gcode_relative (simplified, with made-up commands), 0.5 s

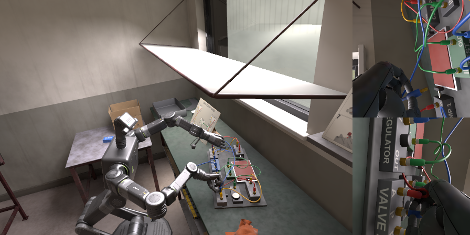R 651 -211 68, 47 -56 -68, 78 63 2, 0, tips 13 36 106, 18 58 110, 7 45 62, -10 44 56, -22 42 51. L 708 71 188, 55 48 -68, -65 76 0, 1, tips 19 -34 106, 19 -56 108, 6 -45 63, -10 -43 56, -22 -42 51. Base. Camera 542 -1183 1025, -8 90 -42, 99 3 -13

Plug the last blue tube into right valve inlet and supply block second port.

T1 G91 G1 X0.2 Y0.7 Z3.0
T2 G91 G1 X0.0 Y0.0 Z0.0 A0.0 B0.0 C0.0 S0.5
